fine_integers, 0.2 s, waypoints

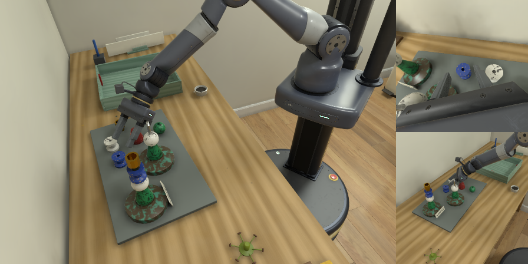R 654 -369 91, 77 0 -64, -1 -100 0, 55. Base. Camera 982 221 663, -57 -49 -66, -61 79 -6
65443,-36925,9129,-28465,134,-13261,5499,0,0,0

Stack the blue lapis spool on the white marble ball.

65675,-36900,8736,-28477,138,-13265,5499,-2,12,1
